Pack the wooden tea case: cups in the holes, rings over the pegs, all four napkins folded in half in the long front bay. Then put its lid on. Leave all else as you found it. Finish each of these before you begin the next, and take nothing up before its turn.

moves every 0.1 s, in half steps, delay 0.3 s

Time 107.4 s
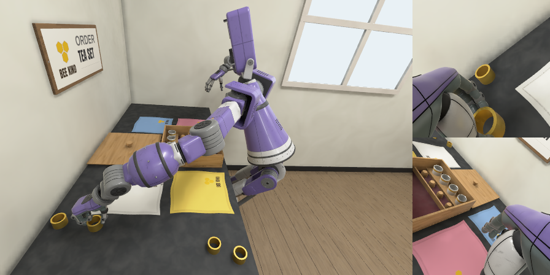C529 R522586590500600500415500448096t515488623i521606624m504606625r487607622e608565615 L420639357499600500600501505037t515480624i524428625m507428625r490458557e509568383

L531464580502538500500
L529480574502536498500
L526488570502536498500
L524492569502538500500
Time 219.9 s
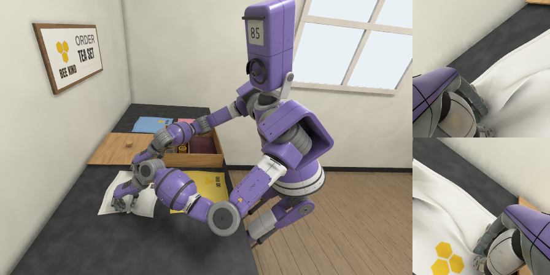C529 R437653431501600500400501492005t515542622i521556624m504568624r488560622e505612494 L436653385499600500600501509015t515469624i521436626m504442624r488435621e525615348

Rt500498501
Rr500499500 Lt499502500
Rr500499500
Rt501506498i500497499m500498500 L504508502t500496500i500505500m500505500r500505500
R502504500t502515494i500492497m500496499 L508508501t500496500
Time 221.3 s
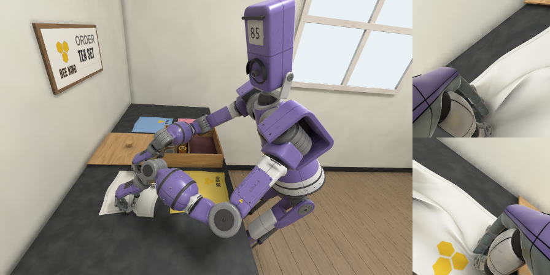C529 R437653431501600500400501492000t515545622i520556625m504561623r488558622e505612494 L438653385499600500600501509008t515463624i521438625m504442626r488444622e526616348

Rt504519491i501483494 L500504500t502486494i500506497m500505499r500503500
Ri501484494 Lt500499500i500501500m500499501r500502500
R500504502t504518492 Lt500495499i499504499m500500499r500502500
Rt503517492r500499500 Lt501489496i499509498m500501499
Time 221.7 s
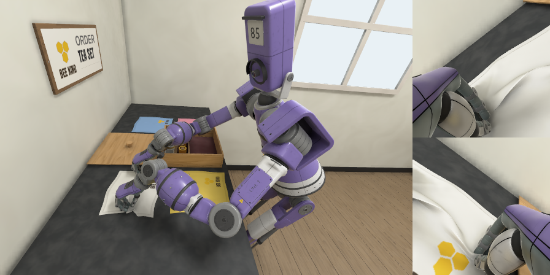C529 R437653430501600500400501492000t514545622i519556625m504560622r488556622e505612494 L438653385499600500600501509001t515460623i521445625m504444624r488445622e527616348

Rt502516493i498486494 Lt500505502i500499501m500498501r500497500
Rt502514494i498487495m500501501 Lt501502501i501500500m500499501r500501500
Lt500507502i500498501m500498502r500497500
Rt503513495 Lt500504501i500498501r500498500
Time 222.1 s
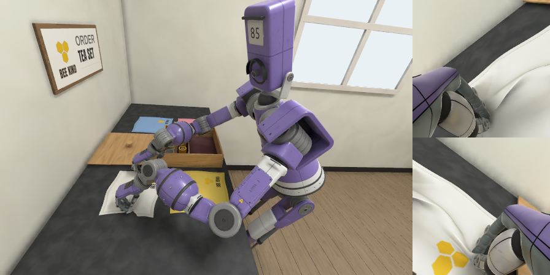C529 R437653431501600500400501492000t515545622i522556625m504559623r488556622e505612495 L438653385499600500600501509000t515455622i521446624m504446623r488448622e526616348

Rt503512495i500487495
Rr500499500 Li500498501
Lt500499501i500500501m500500501r500502500
Rt503521490i498482493m500498499 Lt500495500i500504500m500504500r500505500
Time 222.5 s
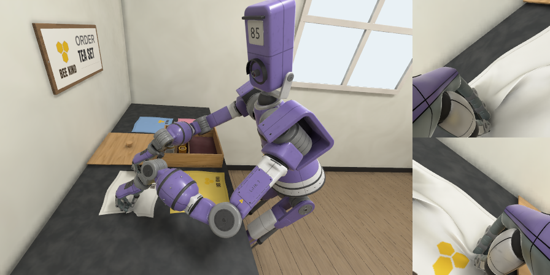C529 R437653431501600500400501492000t514545622i520556626m504560623r488555622e505612494 L438653385499600500600501509001t515461624i521446625m504445625r488445622e526616348

Rt503522489i498481492m500497499 Li500505500r500505500
Lt500493500i500506499m500505500r500505500
Rt505523489 Li500506498m500505500r500505500
R500502502i501480492 L502504500t501494499m500505500
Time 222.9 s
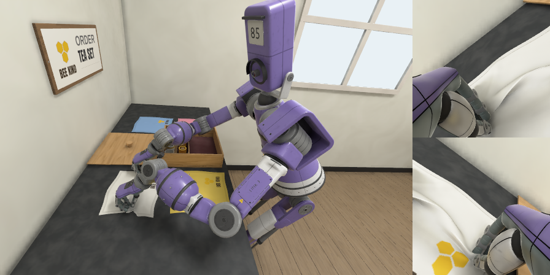C529 R437653431501600500400501492000t515545622i521556626m504560623r488555622e505612494 L438653385499600500600501509000t515461625i521447626m504446625r488446622e526616348

R500500502 L502502500t502488496i499509497m500504499
R498496502m501498499r500499500 L502498500t503476491i498515494m501507496
R498490502t507523488 L502494500t504467484i497521490m501510494
R500486502 L500488500t505467484
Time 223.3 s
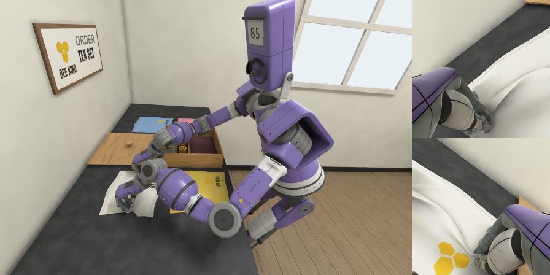C529 R437653431502600500400502492000t513546622i518557626m504559623r488554622e505612494 L438653385499600500600501508000t514458626i521449626m504449626r488452622e526616348

R500486500m500497499 L500486500
R500486498 L500486500
R500486498 L498486500
R500488500 L498488500t502501500i499500500m501499500r500496500
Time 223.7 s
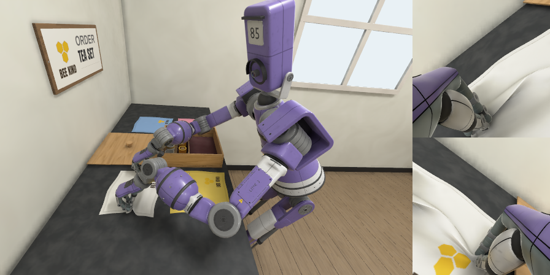C529 R437651431502600501400502492000t511546622i516557626m505559623r488554622e504611495 L438651385500600500600500509000t513454624i522450625m504451625r488453622e526616347

R500492500 L500490500t501504500i500498500m500498500
hold
Lt500500499
R500500500 Li500499500m500501500
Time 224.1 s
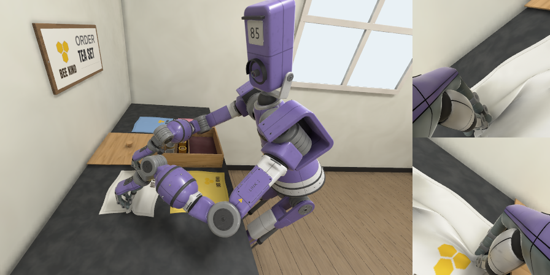C529 R437648431502600501400502492000t511546622i516557626m504559623r488554622e503610495 L438648385500600500600500508000t514456625i522449626m504450626r488451622e525615347

Lt501497499i500499500
Lt501496499
Lt501497499
hold
Li500498501
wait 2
Lt501496499
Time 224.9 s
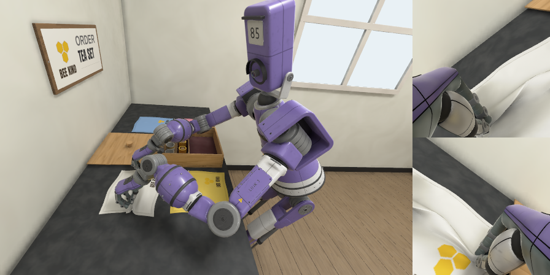C529 R437648431502600500400502492000t511546622i516557626m504559623r488554622e503610495 L438648385500600500600500509000t513460625i522452625m503450626r488449622e525615347

Li500501500
Lt502496499
Lm501501499
Lt501496499
hold
Lt501496499
L500498500t501505500i501493501m499493501r499492501
L500496500t501521501i502479502m499481502r499479501
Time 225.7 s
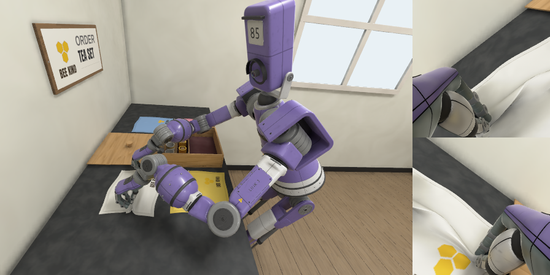C529 R437648431502600500400502492000t511546622i516557626m504559623r488554622e503610495 L438648385500600500600500509000t513458624i522449626m504449625r488449622e525615347

L500494500t502529501i501471500m500470501r500470500
L500494500t501527500i499475499m501478500r501478499
L500496500i498484498m501488498
L500496500i498493499m500493499r500494499
hold
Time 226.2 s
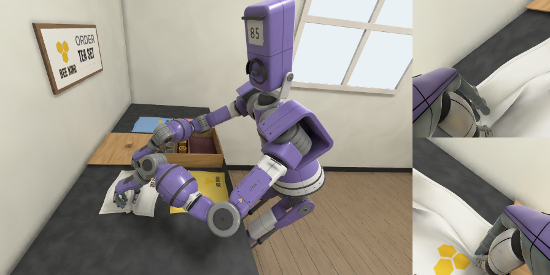C529 R437648431502600500400502492000t511546622i516557626m504559623r488554622e503610495 L438647385500600500600500509038t515480626i523427627m504426627r487425623e525614347

Lr500497500
hold
hold
hold
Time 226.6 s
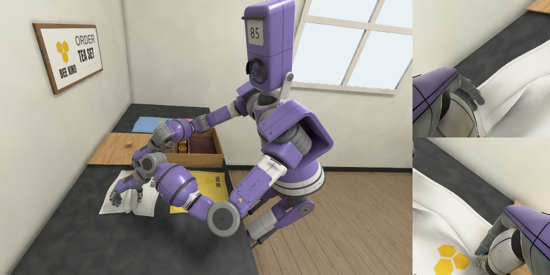C529 R437648431502600500400502492000t511546622i516557626m504559623r488554622e503610495 L438646385500600500600500509059t515490625i521416626m504417626r487417622e525614347

hold
hold
L500500500502500502500
hold
L500500500500500500500
L500500500
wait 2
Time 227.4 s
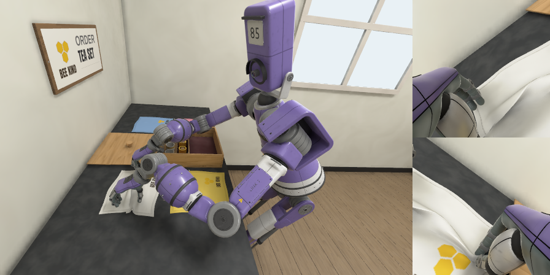C529 R437648431502600500400502492000t511546622i516557626m504559623r488554622e503610495 L438646385499600500600501509060t515491625i521416626m504416626r488415622e525614347

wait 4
L498504500t500495500i500504500m500505500r500505500
L496506502
L496510502t500495500i500505500m500505500r500505500
L496512502t500496500i500505500m500505500r500505500
L496516502t500496500i500505500
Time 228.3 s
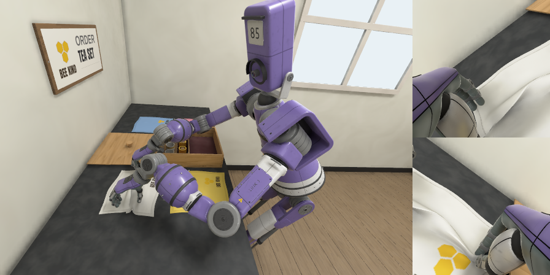C529 R437648431502600500400502492000t511546622i516557626m504559623r488554622e503610495 L438647385499600500600501509055t515489625i521418626m504418626r488418622e525614347

L498516502t500499500i500501500m500501500
L500514500t500493499i500504499m500503499
L500510500t500498500i500501500m500501500
L500508500t500496499i500503499m500502499
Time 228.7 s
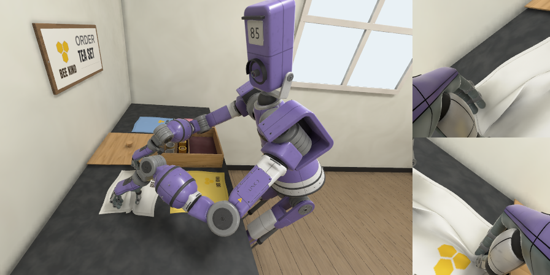C529 R437648431502600501400502492000t511546622i516557626m504559623r488554622e503610495 L437650386499600500600501509044t515484625i521424626m504424626r488423622e525615348

L500506500t500502500i500499500m500499500
L500504500
hold
hold
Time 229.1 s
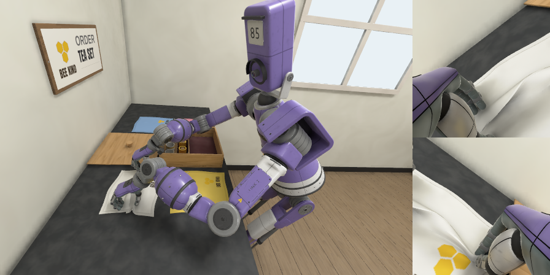C529 R437648431502600500400502492000t511546622i516557626m504559623r488554622e503610495 L437652386499600500600501509039t515480624i521426625m504425625r488424622e526616348

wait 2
L500502500
L500504500
L500506500
L500508500
L500508500
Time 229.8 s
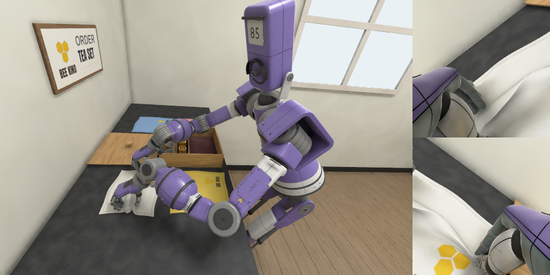C529 R437648431502600500400502492000t511546622i516557626m504559623r488554622e503610495 L437652386499600500600501509042t515482624i521425625m504424625r488424622e526616348

L500510500
R498500500
hold
hold
